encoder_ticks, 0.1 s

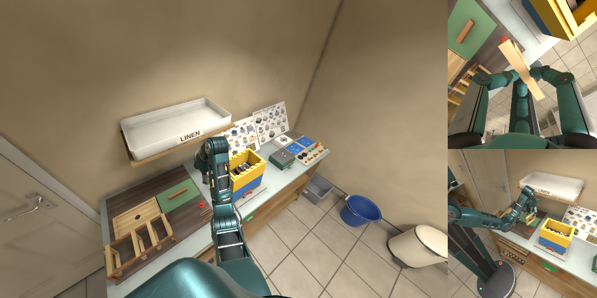R joints -64 39 104 25 -109 151, 265 451 1186, 5 -1 -100, 29 -96 2, 18, tips 0 -15 150, 20 11 152, -13 7 150. Torso joints 839. Base. Head 55 42. Camera 81 69 1741, 43 61 -67, 82 -57 0
1325,2495,3226,2335,804,3769,18,0,-15,150,20,11,152,-13,7,150,839,0,0,2048,2673,2525

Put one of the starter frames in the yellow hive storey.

1327,2496,3223,2337,805,3768,3,0,-11,148,8,4,146,-7,4,147,839,0,0,2048,2673,2525
